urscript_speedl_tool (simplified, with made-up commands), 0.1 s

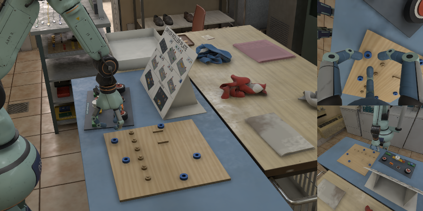R -205 760 1280, -1 100 1, 99 0 15, 39, tips 0 -27 133, 23 14 133, -24 13 133. Base. Camera 1685, -2 47 88, 100 4 0

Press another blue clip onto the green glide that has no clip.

speedl(in_tool([-0.051, 0.006, 0.101, 0.00, 0.00, 0.00]), a=5)
rq_move(186)
set_thumb([0.000, 0.000, 0.000])
set_index([0.000, 0.000, 0.000])
set_middle([0.000, 0.000, 0.000])
set_base([0.000, 0.000, 0.00])
